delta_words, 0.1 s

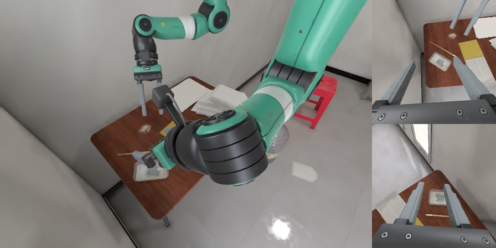R -114 383 392, 7 77 -64, -100 1 -10, 41. L -80 322 227, -51 69 51, 71 0 70, 80. Base. Camera 1456, -2 75 66, 100 2 0

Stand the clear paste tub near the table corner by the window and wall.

R down 32 L down 32
